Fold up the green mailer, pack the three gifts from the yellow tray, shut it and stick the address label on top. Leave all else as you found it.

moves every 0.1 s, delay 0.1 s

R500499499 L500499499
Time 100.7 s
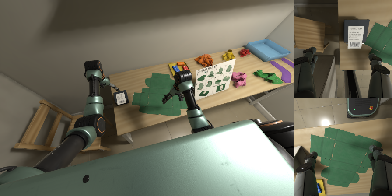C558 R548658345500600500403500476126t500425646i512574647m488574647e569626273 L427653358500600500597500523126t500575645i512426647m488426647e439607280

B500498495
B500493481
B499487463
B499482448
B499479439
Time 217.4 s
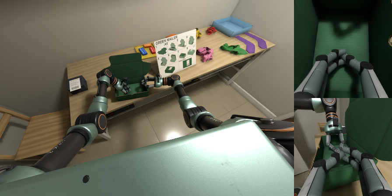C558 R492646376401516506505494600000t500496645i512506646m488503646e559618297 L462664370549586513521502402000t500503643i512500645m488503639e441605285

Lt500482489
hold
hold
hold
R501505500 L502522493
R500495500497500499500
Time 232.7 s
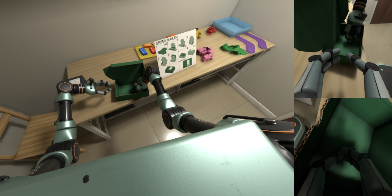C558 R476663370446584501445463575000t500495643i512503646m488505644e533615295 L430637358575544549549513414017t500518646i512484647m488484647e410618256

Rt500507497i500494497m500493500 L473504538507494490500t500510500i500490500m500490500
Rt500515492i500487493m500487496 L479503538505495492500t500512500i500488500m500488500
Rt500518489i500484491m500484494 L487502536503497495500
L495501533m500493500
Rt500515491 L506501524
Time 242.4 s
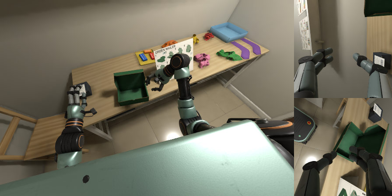C558 R506625350446584506437455564030t500476645i512523647m488523647e554622285 L418600322483496599489599502050t500534646i512467646m488467646e438620188

R500479499e500479499 L501479499e501479500
R500479499e500480499 L500479498e501479500
R501477499e500479500 L500477498e500479500
R500479499e500480499 L500479499e500479500
R500478499e500479500 L500478499e500479501
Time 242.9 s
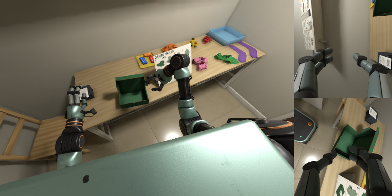C558 R506625350446584506437455564030t500476645i512523647m488523647e554623285 L418601322483496599489599502050t500534646i512467646m488467646e438621187

R500479499e500480500 L500478499e500480501
R501478499e500479500 L500478499e500480500
R501480499e501479499 L500480499e501479500
R500484499e501481496 L501485498e503478499
R500490499e500487496 L501490498e503485499
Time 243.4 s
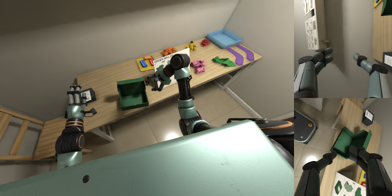C558 R506626350446584506437455564030t500476645i512523647m488523647e554622284 L418601322483496599489599502050t500534646i512467646m488467646e438620187

hold
L500498499
R500498499
hold
L500499499
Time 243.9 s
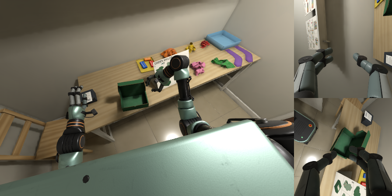C558 R506627350446584505437455564030t500476645i512523647m488523647e554624284 L418602322483496599489599502050t500534646i512467646m488467646e438621187

hold
B503496505
B509490513
B516484522
B522479529
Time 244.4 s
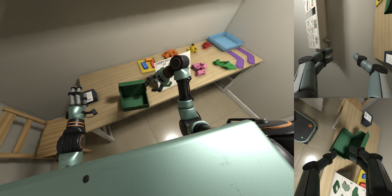C558 R506626351446584506437455563030t500476645i512523647m488523647e555624286 L418602322483496599490599502050t500534646i512467646m488467646e439621189

B528473537
B533468544
B539464552
B542461556
B546458561
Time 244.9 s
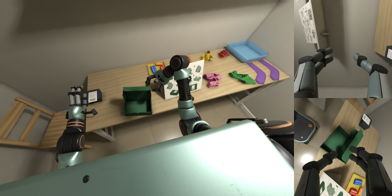C558 R506626350446584506437455564030t500476645i512523647m488523647e554624285 L418602322483496599489599502050t500534646i512467646m488467646e438621188

B548455565
B551453568
B551453568
B552453569
B552453569
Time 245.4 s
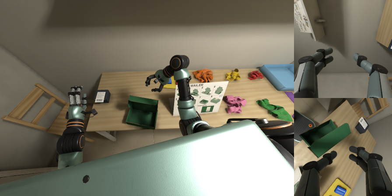C558 R505627350445584505437455564030t500476645i512523647m488523647e553624284 L417602322483496599489599502050t500534646i512467646m488467646e437621187

B551454567
B548456563
B545459559
B540463554
B536466549
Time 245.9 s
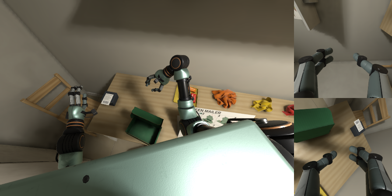C558 R505627350445584505437455564030t500476645i512523647m488523647e553624283 L417602322483497599489599502050t500534646i512467646m488467646e437621186

B530471541
R498497496501500500500 B526475535
B519481527
B513487518
B507493510
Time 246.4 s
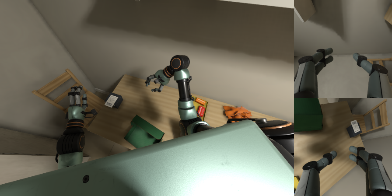C559 R505627349445584506437455564030t500476645i512523647m488523647e554624283 L418602321483497599489599502050t500534646i512467646m488467646e437621186

R499498497
hold
hold
hold
hold
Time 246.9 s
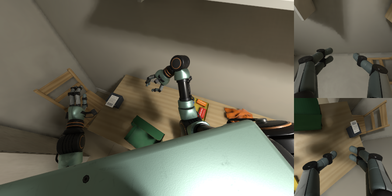C558 R506626350446584506437455563030t500476645i512523647m488523647e555624285 L418602322483496599489599502050t500534646i512467646m488467646e438621188

hold
hold
hold
hold
R511512502496506497500t500491500i500508500m500509500
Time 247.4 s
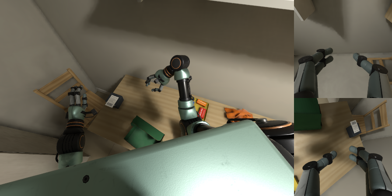C558 R506626350445584506437455563030t500476645i512523647m488523647e555624284 L418602322483496599489599502050t500534646i512467646m488467646e438621187

R523526506493512494500t500483500i500517500m500517500
R533536508490516491500t500476500i500524500m500524500
R539541509489518490500t500473500i500527500m500527500
R543542508489519489500t500473500i500528500m500525500
R545541506490519488500t500481500i500520499m500520499
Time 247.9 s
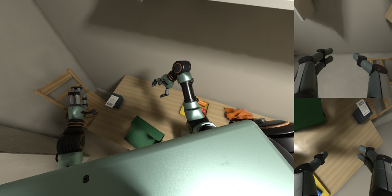C558 R521643354459591504451474584085t500448646i512551648m488550647e563624282 L418602322483496599489599502050t500534646i512467646m488467646e438621187

R546539504491518488500t500489500m500512499
R547536502493518488500
R550534500493518488500t500498500
R551532498493517488500
R553530496494518488500
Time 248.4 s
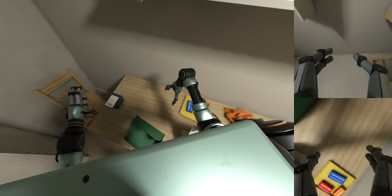C558 R550666356482598498483499599116t500432646i512566646m488566646e578622280 L418602322483496599489599502050t500534646i512467646m488467646e438621187

R553527494495517487500
R554525492496516487500
R555523492496516487500
R555519490497516487500
R558517488497516486500
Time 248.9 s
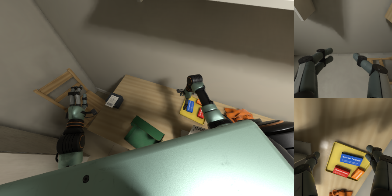C558 R580680352504600492515508599117t500432646i512566646m488566646e589618278 L418602322483496599489599502050t500534646i512467646m488467646e438621187

R557514487498515487500
R557512486498515487500
R557509485498515486500
R556506484499513486500
R551503485500511488500
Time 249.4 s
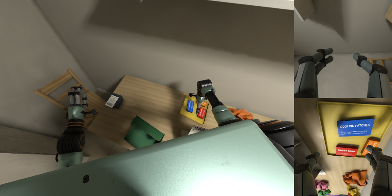C558 R612686345525595484543504590117t500432646i512566646m488566646e598614276 L418602322483496599489599502050t500534646i512467646m488467646e438621187

R542501486500510490500
R523499492500506494500
R506499496
hold
hold
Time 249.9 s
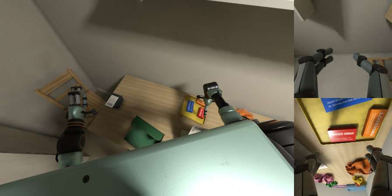C558 R624687341532593481552500585117t500432646i512566646m488566646e602612275 L417602322483496599489599502050t500534646i512467646m488467646e438621187

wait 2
R500499499
hold
R499505499
R499516499
R499525499
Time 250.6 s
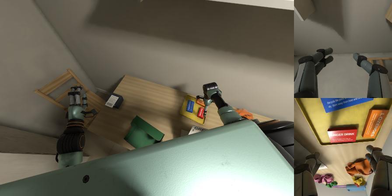C558 R624690341532593481552500586117t500432646i512566646m488566646e600613276 L418602322483496599489599502050t500534646i512467646m488467646e438621187

R499528499
R499527499
R499524498
R499522499
R500522499
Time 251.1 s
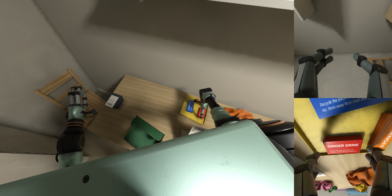C558 R624704341532593480552500585117t500432646i512566646m488566646e592615282 L418602322483496599489599502050t500534646i512467646m488467646e438621187

R500517499
R499507499
hold
R499500498500499500500
R500500499t500506500i500494501m500495500
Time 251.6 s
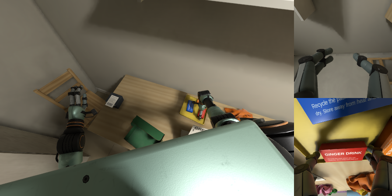C558 R624709341532593481552499586117t500432646i512567646m488566646e589615285 L418602322483496599489599502050t500534646i512467646m488467646e438621187

hold
Ri500494501m500495500
Rt500502500i500493501m500495500
Rm500495500
Rt500502500m500495500
Ri500493500m500495500
Rt500503499m500495500
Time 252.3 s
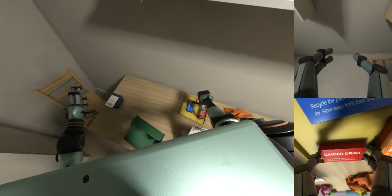C558 R624709341533593482551499586102t500440646i512562646m488555646e589615284 L418602322483496599489599502050t500534646i512467646m488467646e438621187

Rt500503500i500493501m500499501
Rt500498500i500492501
hold
Ri500492501m500501500
Ri500492501
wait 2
Ri500493501
Ri500493501
Ri500493501
Rt500503500i500497501
Rt500509501i500492501m500495500
Rt500516501i500487501m500490500
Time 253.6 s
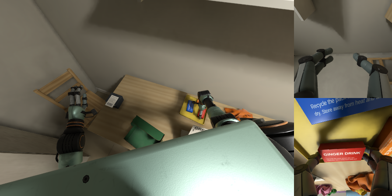C558 R624709341533593482551499586100t500439646i512557646m488557647e589615284 L418602322483496599489599502050t500534646i512467646m488467646e438621187

Rt500518501i500484501m500487501
Ri500484501
Rt500516500i500483501m500486501
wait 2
R499491497
R499479497
